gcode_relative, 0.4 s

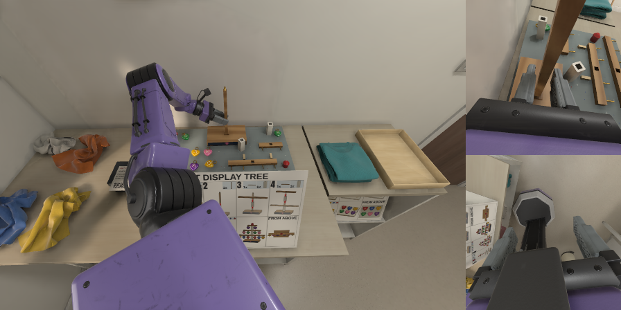R 385 -177 391, 0 0 -100, 0 -100 0, 94. L 425 655 132, 75 -42 -50, -49 -87 0, 27. Base. Head 57 52. Camera 91 64 710, 34 52 -78, 84 -54 0

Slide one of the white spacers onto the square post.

T2 G91 G1 X-23.7 Y9.3 Z9.9 A4.9 B-1.3 C-2.1 S26.9
